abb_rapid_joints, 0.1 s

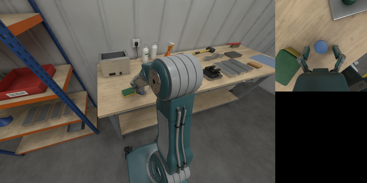R joints -6 18 120 138 -28 79, 505 -15 20, 36 -28 -89, -61 -79 0, 60. Base. Head -13 48. Camera 19 137 582, 66 -16 -74, -23 -97 0
MoveAbsJ [-5.6,18.0,120.5,137.6,-27.7,78.8], vmax, fine, tool0;
g_MoveTo 60.3;
Set_base [0.0,0.0,0.0];
Set_head [-13.3,47.6];

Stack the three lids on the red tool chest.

MoveAbsJ [-5.5,18.6,120.4,136.7,-27.1,79.6], vmax, fine, tool0;
